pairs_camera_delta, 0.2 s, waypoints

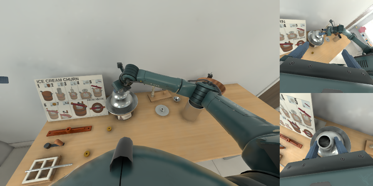R -125 -27 571, -42 26 87, 72 -48 50, 51. L -369 -31 236, 70 -5 72, 72 13 -69, 110. Base. Head -8 44. Camera 1414, 0 -72 -69

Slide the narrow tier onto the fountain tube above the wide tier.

R: position x=+22 y=-4 z=-24 rotation rx=-0.1 ry=+0.0 rz=+0.0 grip=+12 | L: position x=+0 y=+0 z=+0 | base forward=+1 left=+0 turn_left=+0.0 | head pan=+0.4 tilt=-0.2
